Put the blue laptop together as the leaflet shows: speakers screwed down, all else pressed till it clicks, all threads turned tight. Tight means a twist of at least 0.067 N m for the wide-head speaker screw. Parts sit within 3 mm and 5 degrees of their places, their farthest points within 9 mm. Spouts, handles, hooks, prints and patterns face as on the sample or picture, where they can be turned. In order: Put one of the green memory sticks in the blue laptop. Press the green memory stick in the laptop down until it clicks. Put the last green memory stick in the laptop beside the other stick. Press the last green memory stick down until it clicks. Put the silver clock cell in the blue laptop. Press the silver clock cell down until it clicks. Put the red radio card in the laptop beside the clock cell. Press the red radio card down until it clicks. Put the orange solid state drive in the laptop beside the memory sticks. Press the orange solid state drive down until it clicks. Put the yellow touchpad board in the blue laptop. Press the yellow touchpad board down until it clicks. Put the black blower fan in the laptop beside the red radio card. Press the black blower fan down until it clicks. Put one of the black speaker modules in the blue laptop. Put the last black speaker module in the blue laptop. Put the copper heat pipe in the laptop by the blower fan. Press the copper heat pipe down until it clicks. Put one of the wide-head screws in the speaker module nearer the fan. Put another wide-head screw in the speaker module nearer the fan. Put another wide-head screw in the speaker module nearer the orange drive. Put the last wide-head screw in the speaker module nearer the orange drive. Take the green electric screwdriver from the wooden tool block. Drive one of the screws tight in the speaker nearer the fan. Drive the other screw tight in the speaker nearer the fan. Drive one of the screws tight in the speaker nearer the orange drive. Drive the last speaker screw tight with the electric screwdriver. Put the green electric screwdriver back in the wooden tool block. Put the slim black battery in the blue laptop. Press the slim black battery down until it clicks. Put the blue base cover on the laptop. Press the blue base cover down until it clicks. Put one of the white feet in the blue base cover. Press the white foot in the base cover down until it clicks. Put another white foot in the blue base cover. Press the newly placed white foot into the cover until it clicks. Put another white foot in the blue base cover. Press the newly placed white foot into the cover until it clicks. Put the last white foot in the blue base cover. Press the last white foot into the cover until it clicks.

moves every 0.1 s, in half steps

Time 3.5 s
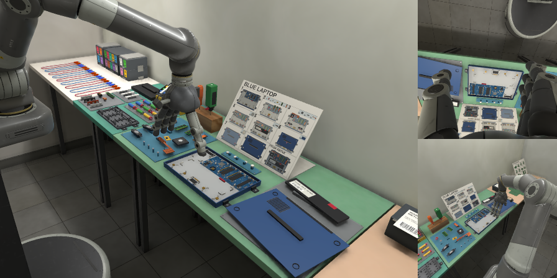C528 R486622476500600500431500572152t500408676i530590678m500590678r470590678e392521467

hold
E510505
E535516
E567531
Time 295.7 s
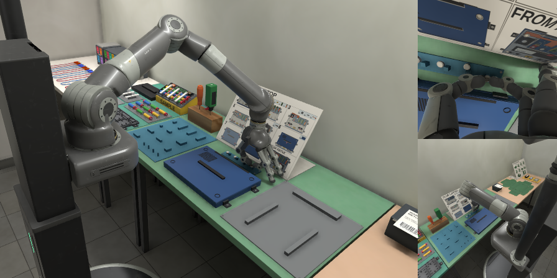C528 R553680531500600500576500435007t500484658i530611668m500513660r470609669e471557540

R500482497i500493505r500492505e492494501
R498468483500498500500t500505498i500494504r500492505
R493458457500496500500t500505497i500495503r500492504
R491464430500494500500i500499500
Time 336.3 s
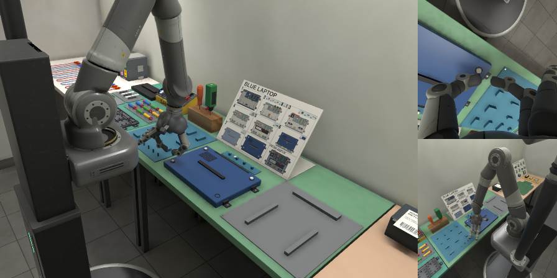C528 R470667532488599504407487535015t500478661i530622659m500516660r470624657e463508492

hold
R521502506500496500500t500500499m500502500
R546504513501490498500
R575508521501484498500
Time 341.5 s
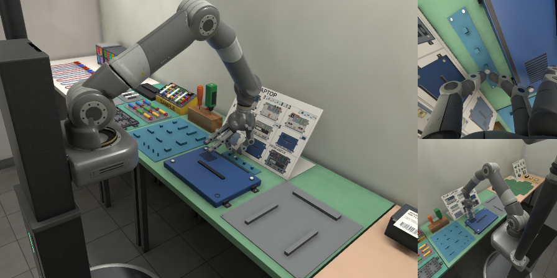C528 R539673552493600499402493483004t500485676i530623659m500513678r470626655e495537499

R499516502
R499514502
R499512502
R499510502
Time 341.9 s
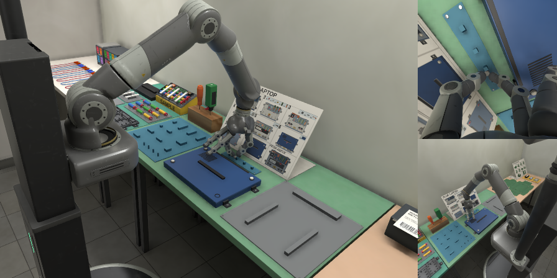C528 R538677552493600499402493484004t500485676i530623659m500513678r470626655e496539500

R500506500
hold
R502500501
R505500504
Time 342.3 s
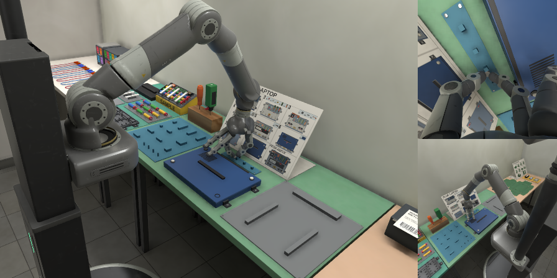C528 R538678552493600499402493484004t500486676i530623659m500513678r470626655e496540500

hold
R502498501t500499500
R500490500
R500480500
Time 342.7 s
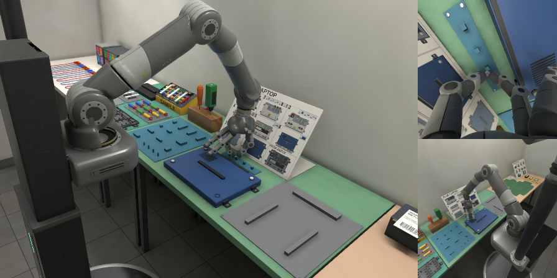C528 R539678552493600499402493484004t500485676i530623659m500513678r470626655e496539500

R500478500
R500480500
Rt500501500
hold
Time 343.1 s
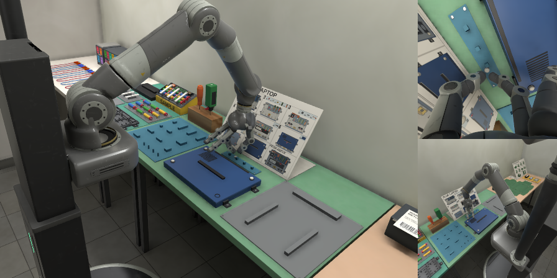C528 R539673553493600499402493483005t500485676i530623659m500513678r470626655e495537499

hold
hold
Rt500485499i500502498m500517498r500498502
Rt500479492m500522482
Rt500481484
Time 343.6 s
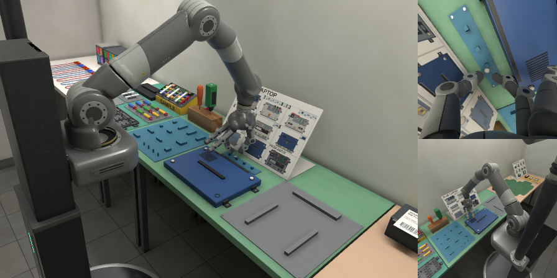C528 R539673553493600499402493483018t500479675i530622659m500520676r470626656e495537499

Rt500488484m500509488
Rt500497489m500496496
Rm500487499
Rt500502498m500487499
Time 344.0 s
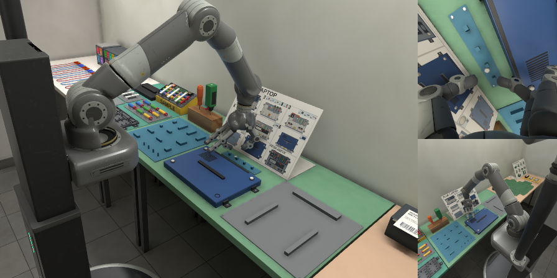C528 R539673553493600499402493483035t500468657i530621660m500526660r470624657e495537499

Rt500505501m500495500
Rt500507501m500496500
Rt500505500m500498499
Rt500506497i500501499m500488494r500496503
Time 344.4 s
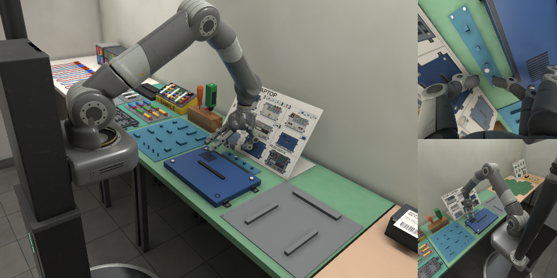C528 R539673553493600499402493483023t500473658i530621660m500519660r470624657e495537499

R500500500502508501500t500503500i500503497m500499500r500500499
R501502498501516506500t500504501r500501499
R502506497500526510500t500503501r500503498
R502508497501532511500t500505498i500503497m500493497r500499501
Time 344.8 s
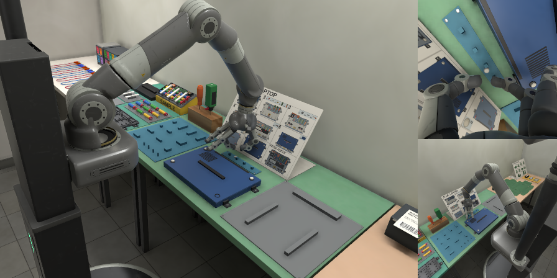C528 R539674552489599500401489495017t500477658i530620661m500517660r470625656e496539498

R502508497501532511500t500511494i500499500m500481490r500493506
R500506497500526510500t500501500i500505496m500502501r500500499
R500504500499518507500i500505496r500503498
R500502500501512506500t500496503i500505496
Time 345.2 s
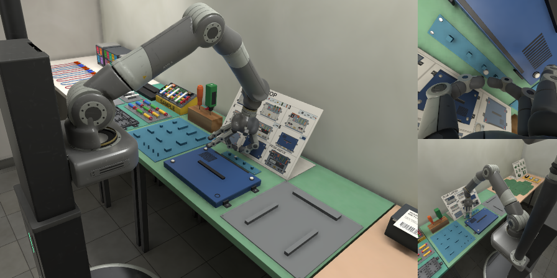C528 R539675552483598503403482515008t500482656i530620661m500513658r470623658e499542497

Ri500504496
hold
Ri500503497
Ri500503497
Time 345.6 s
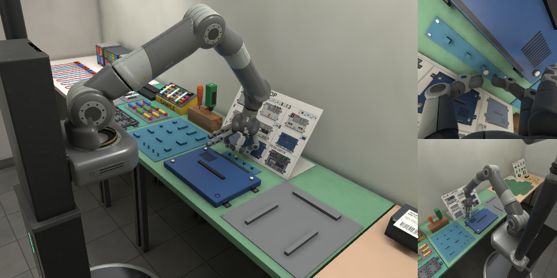C528 R539675552481598504403481517014t500480658i530621660m500517660r470625657e499542497

R500504500
R500518500e500510513
R499532502e503518515
R499532502498500499500i500503497e507518511
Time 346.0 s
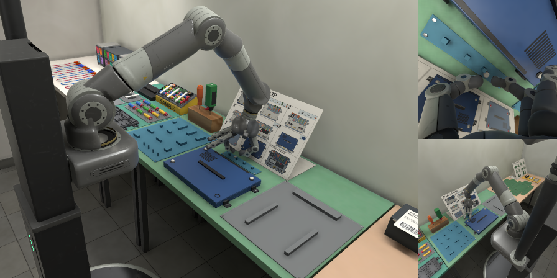C528 R539678552481598504403481517015t500479658i530620661m500517660r470625657e500544499

R500524500
R500514500
Ri500503497
hold
Ri500503497
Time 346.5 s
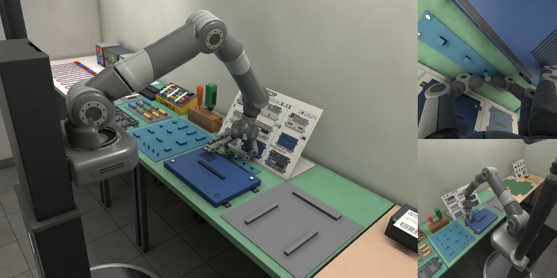C528 R539682552482598503403481518014t500480657i530619662m500517660r470625657e501546500

Rt500504501i500506494m500495500
Ri500507494
Rt500504500m500495500
Rt500504500m500495500
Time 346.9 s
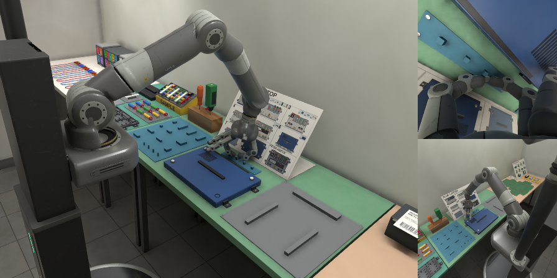C528 R539682552482598503403481517007t500483658i530623659m500513661r470625657e501546500

Rt500499500m500499499
Rt500501499i500499500m500496497r500498502
Rt500502498i500495504m500493495r500494505
Rt500504498i500491507m500492496r500492507
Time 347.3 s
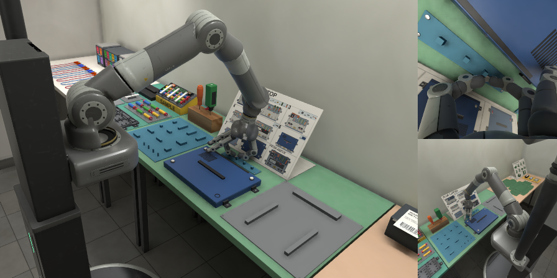C528 R539682552482598503403481517007t500483658i530617663m500513660r470621660e501546500

Ri500492506r500492506
Ri500494504r500492506
Ri500495504r500492506
Rt500505497i500495504r500492505
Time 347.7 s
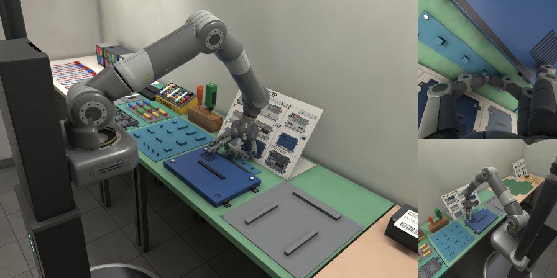C528 R538682552481598503404480518007t500483658i530613667m500513660r470613667e501546500

Rr500492505
Ri500505496r500503498
Rr500505496
Ri500505496r500505496
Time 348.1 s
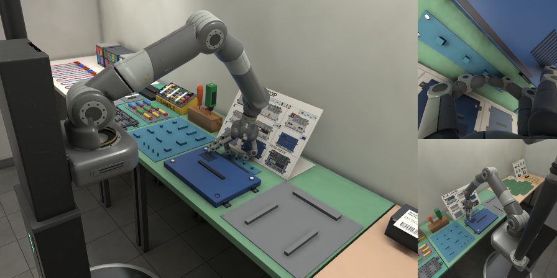C528 R539682552481598503403481518007t500483658i530617663m500513660r470611668e501546499

Rr500505496
Ri500501499r500505496
Ri500501499r500505496
Ri500500501r500505496
